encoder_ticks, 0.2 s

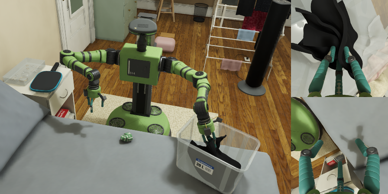R joints 104 58 -99 122 -86 86 -28, 421 -220 154, 9 0 -100, 100 2 9, 90. L joints 105 45 -110 51 79 -80 -15, 622 508 195, 19 41 -89, 32 83 45, 26. Torso joints 375. Camera 1692 281 1222, -80 -11 -58, -18 98 6
3237,2709,918,3431,1065,3029,1730,90,3245,2556,791,2625,2949,1139,1873,26,375

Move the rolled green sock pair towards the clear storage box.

3237,2709,918,3432,1065,3029,1730,90,3234,2563,812,2626,2988,1117,1862,19,375
